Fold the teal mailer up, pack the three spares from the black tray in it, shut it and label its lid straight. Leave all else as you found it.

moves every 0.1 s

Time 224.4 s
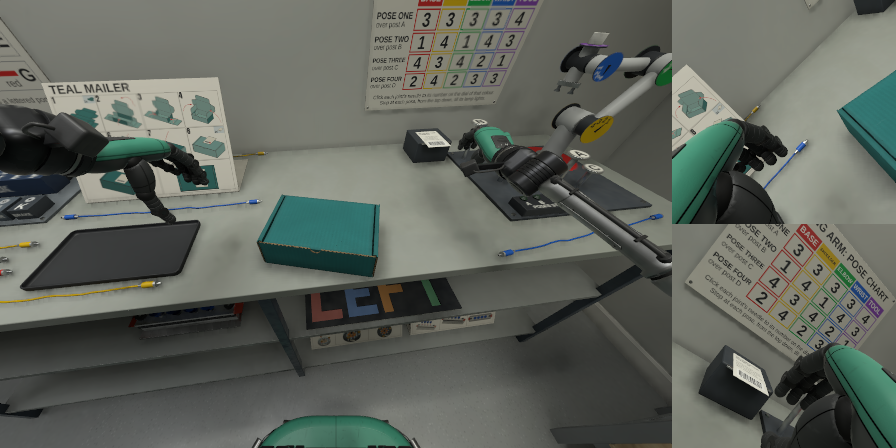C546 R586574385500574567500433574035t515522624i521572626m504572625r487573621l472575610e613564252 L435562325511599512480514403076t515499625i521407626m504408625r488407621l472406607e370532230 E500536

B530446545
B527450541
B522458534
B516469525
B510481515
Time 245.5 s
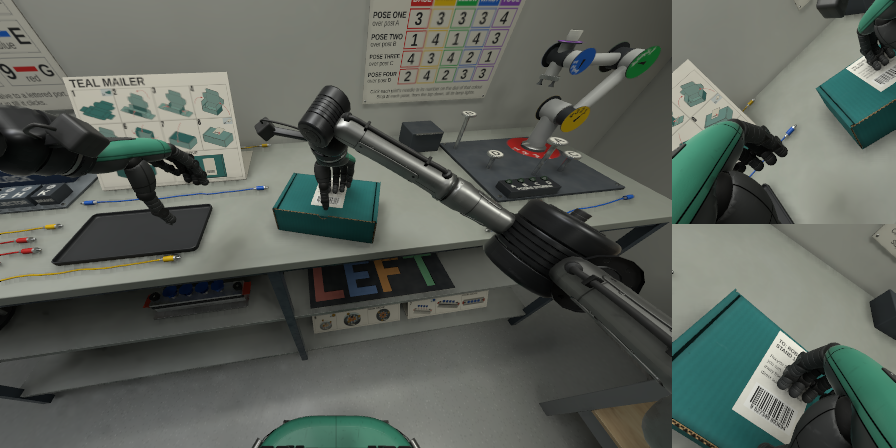C546 R496581352499599489513511599054t515512624i521581625m504581626r488582622l472584610e566556292 L435562325511599512480514403076t515499625i521407626m504408625r488407621l472406607e373532229 E500536

R504500525i500505500m500502500
R503491516i500505500
R502481506
R506473496502499501500i500498500m500499500
R515474488503498501500i500496500
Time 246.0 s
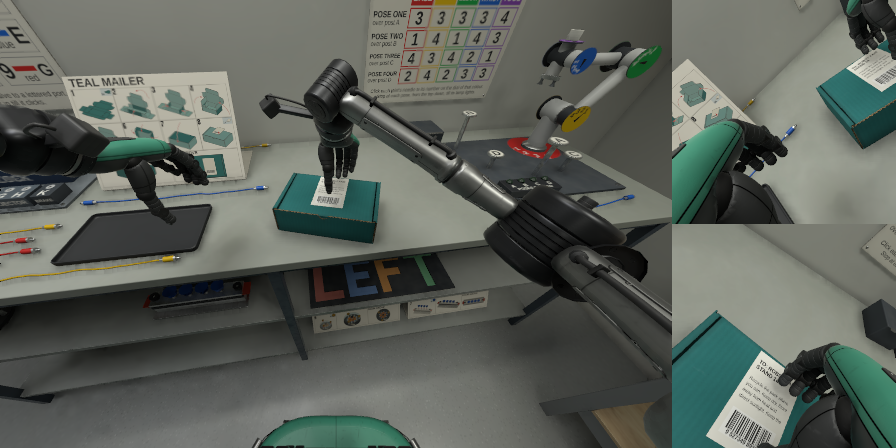C546 R499573356498600491512509599056t515512624i521584625m504582625r488582622l473584610e565551293 L435562325511599512480514403076t515499625i521407626m504408625r488407621l472406607e373532229 E500536

R529480479504497501500
R539486473505496502500
R545490469506496502500e555509480
R546490468506496502500
R546490468505495502500
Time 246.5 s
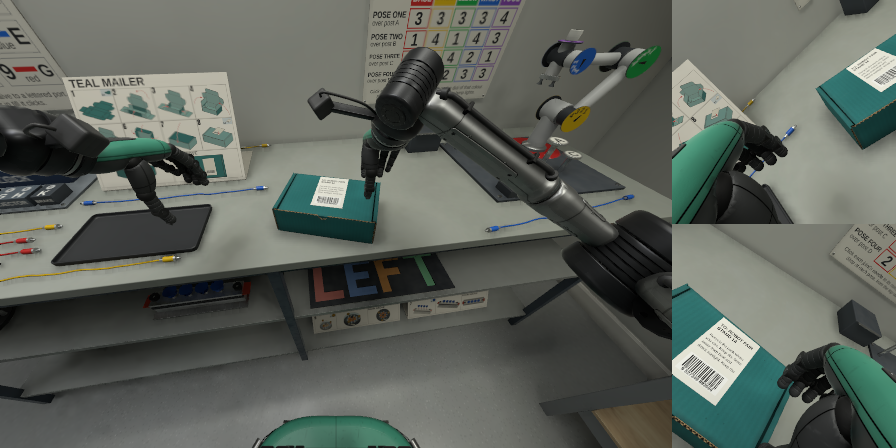C546 R519567343495600501506499600055t515512624i521582625m504582625r488582622l473584610e588555285 L435562325511599512480514403076t515499625i521407626m504408625r488407621l472406607e373532229 E500536

R545490468505495501500
R545490468505495501500
R545490468506495502500
R546491468506496502500
R543491469505496502500
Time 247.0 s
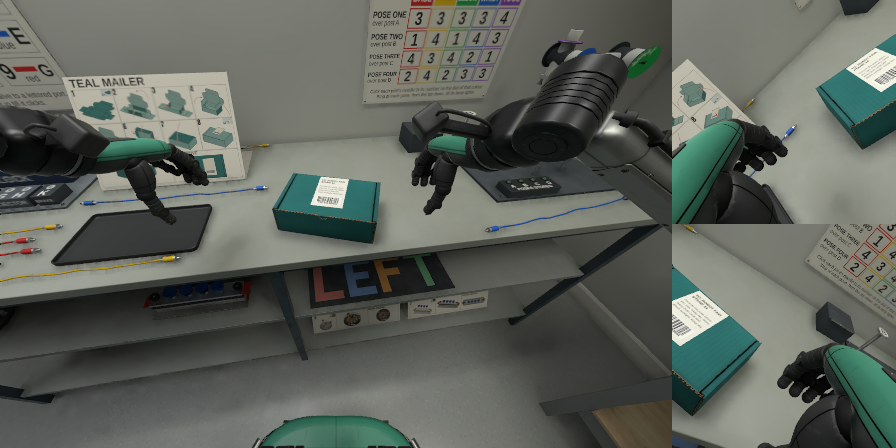C546 R543562327491599512498487599055t515512624i521582625m504582625r488582622l473584610e614554263 L435562325511599512480514403076t515499625i521407626m504408625r488407621l472406607e373532229 E500536

R527494480503497501500
R510498492
R501500500
hold
R498501503
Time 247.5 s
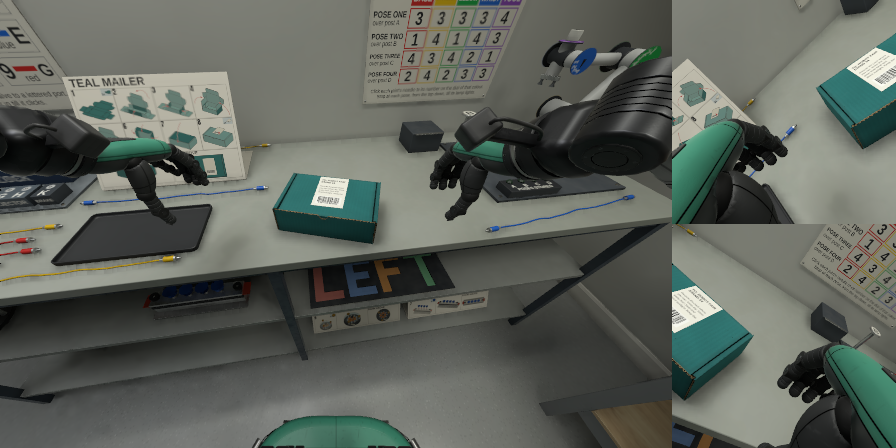C546 R547561323491599514496486599055t515512624i521582625m504582625r488582622l473584610e622551253 L435562325511599512480514403076t515499625i521407626m504408625r488407621l472406607e373532229 E500536

R484504513497502499500
R468508526495505499500
R457510534494506498500
R456511535494505497500
R457510534494505498500
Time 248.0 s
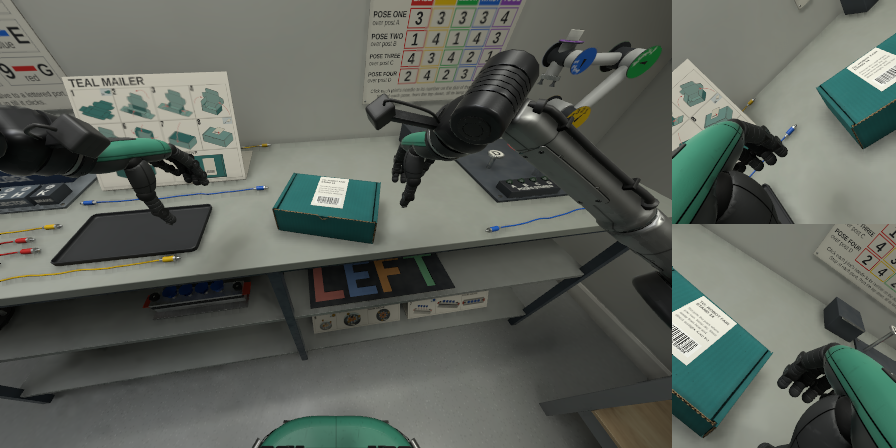C546 R530565337494600504503496600055t515512624i521582625m504582625r488582622l473584610e604557274 L435562325511599512480514403076t515499625i521407626m504408625r488407621l472406607e373532229 E500536

R458509533494506498500
R458510533495506498500
R457510534495506498500
R458511534495506498500
R459512534495505499500
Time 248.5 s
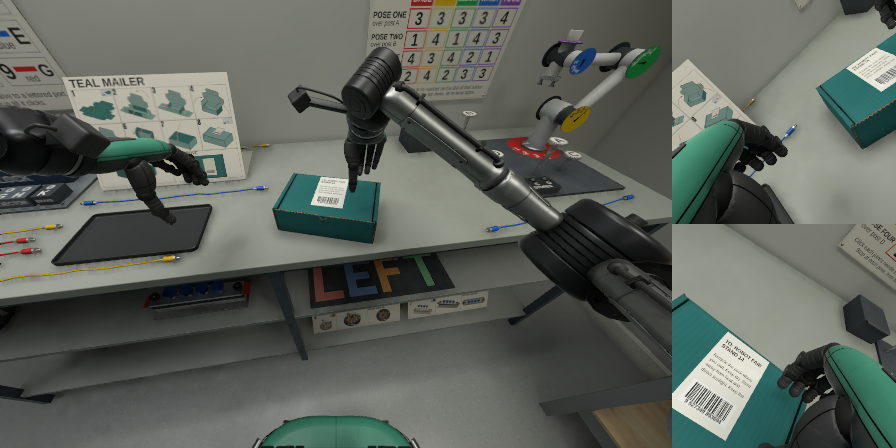C546 R509571354498600493513507599055t515512624i521582625m504582625r488582622l473584610e577554290 L435562325511599512480514403076t515499625i521407626m504408625r488407621l472406607e373532229 E500536

R464518531495505499500
R471523528497504499500
R483525518499503499500e477498502
R494523509
R501514504
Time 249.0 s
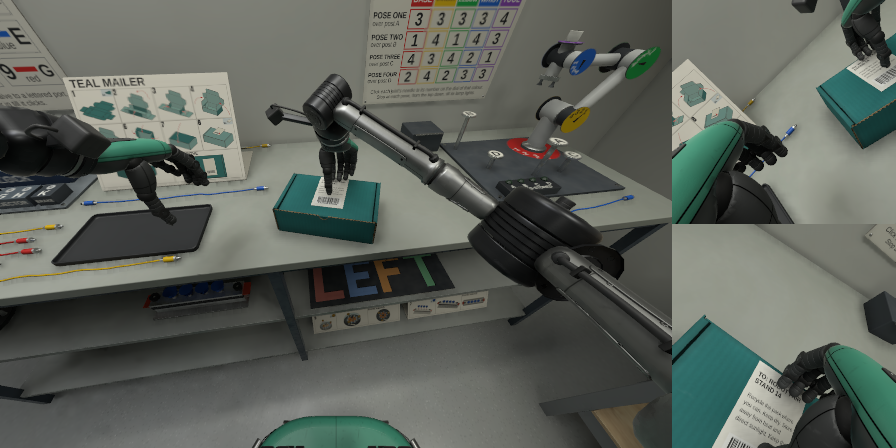C546 R498581364499599489518511598054t515512624i521581625m504582625r488582622l473584610e560552294 L435562325511599512480514403076t515499625i521407626m504408625r488407621l472406607e373532229 E500536

hold
R501504501
hold
R501504501i499502500m500501500
hold
Ri499504500
hold
R502500500
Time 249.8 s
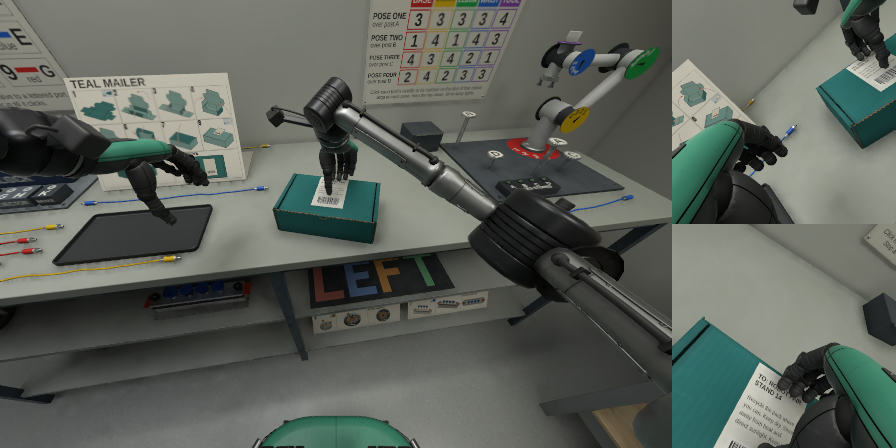C546 R498581365499599490518510598054t515512624i521580625m504581625r488582622l473584610e560552294 L435562325511599512480514403076t515499625i521407626m504408625r488407621l472406607e373532229 E500536

R506483496499499500500i500505501m500501500
R512466490501499501500
R525465479503498502500i501499500
R538478470505496502500
R546487465506495501500e558512483
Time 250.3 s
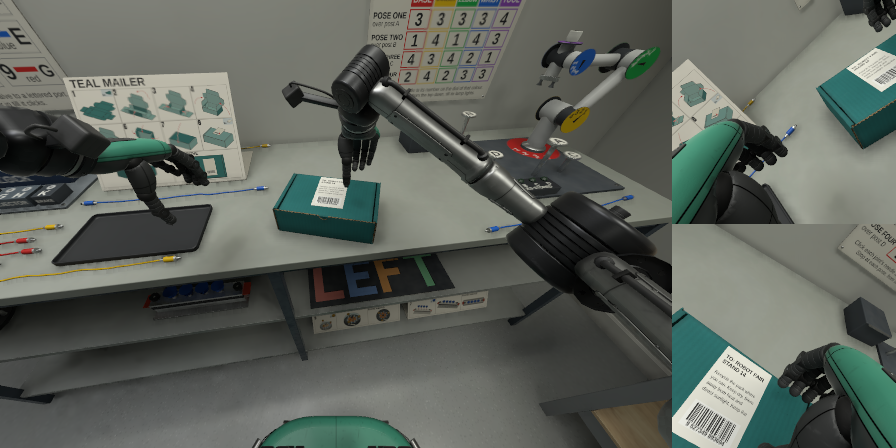C546 R510569355497600496514505599056t515512624i521583625m504582625r488582622l473584610e572553292 L435562325511599512480514403076t515499625i521407626m504408625r488407621l472406607e373532229 E500536

R547490465506495501500i500499500e557509478
R546490466505495501500
R545490466505495502500
R545490465505495502500
R546490465506496501500
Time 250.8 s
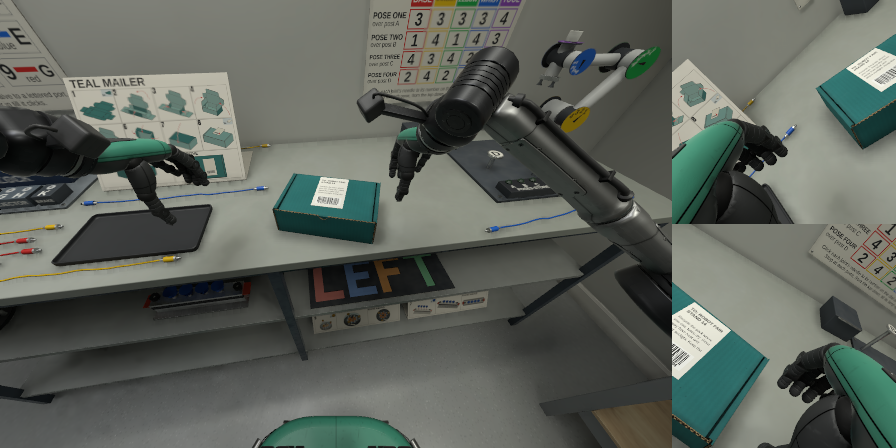C546 R534564338494600507506493600055t515512624i521582625m504582625r488582622l473584610e600557277 L435562325511599512480514403076t515499625i521407626m504408625r488407621l472406607e373532229 E500536

R547490465506496501500
R543490467505495501500
R527493479503497501500
R510497492
hold
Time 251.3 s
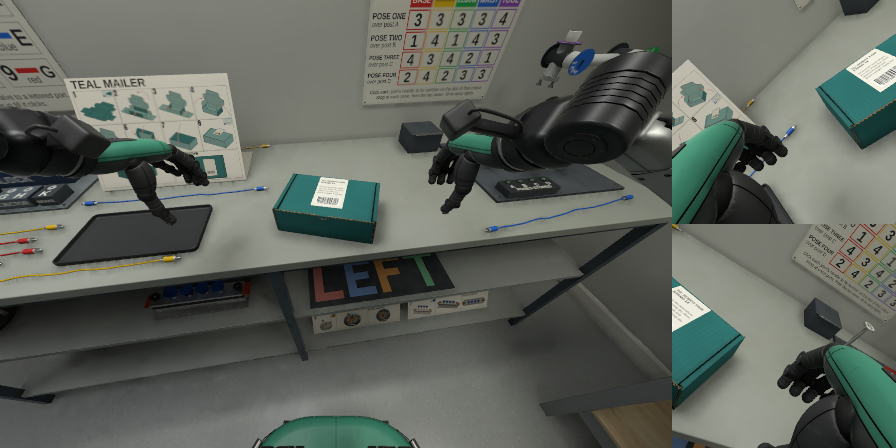C546 R547561328492599514501486599055t515512624i521582625m504582625r488582622l473584610e618554258 L435562325511599512480514403076t515499625i521407626m504408625r488407621l472406607e373532229 E500536

R500500501
hold
hold
hold
hold
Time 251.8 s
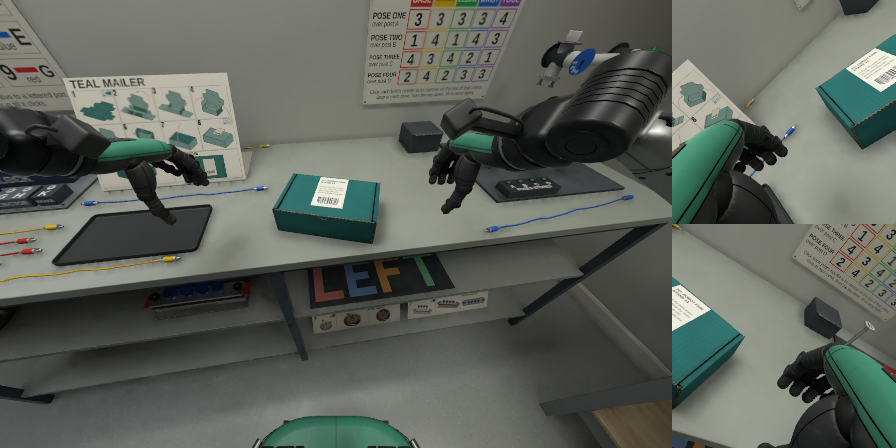C546 R548561328492599513501487599055t515512624i521582625m504582625r488582622l473584610e618554258 L435562325511599512480514403076t515499625i521407626m504408625r488407621l472406607e373532229 E500536

hold
hold
hold
hold
hold
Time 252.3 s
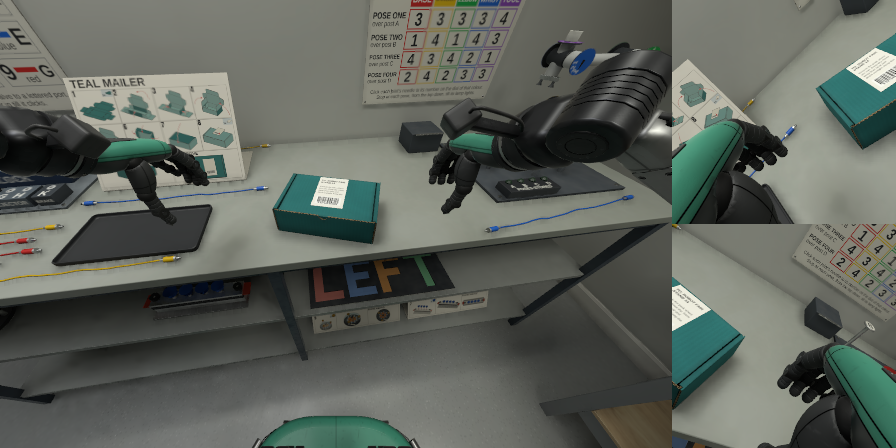C546 R548561328492599513501487599055t515512624i521582625m504582625r488582622l473584610e618554258 L435562325511599512480514403076t515499625i521407626m504408625r488407621l472406607e373532229 E500536

hold
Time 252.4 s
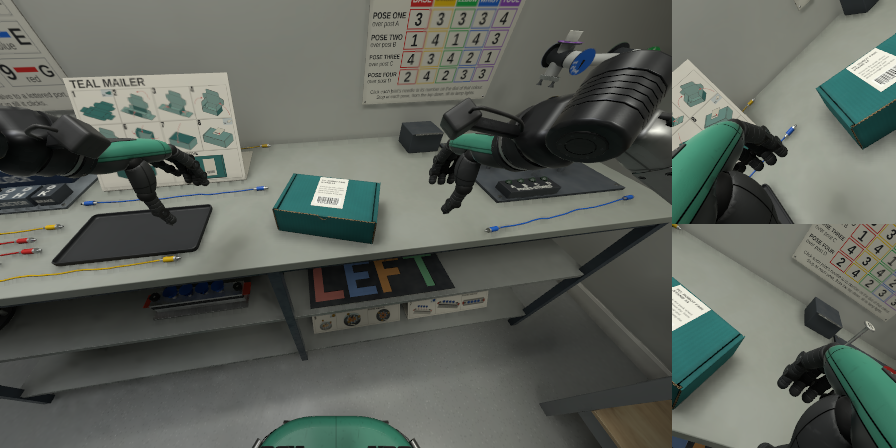C546 R548561328492599513501487599055t515512624i521582625m504582625r488582622l473584610e618554258 L435562325511599512480514403076t515499625i521407626m504408625r488407621l472406607e373532229 E500536

hold
hold
hold
hold
hold
R500500500
done
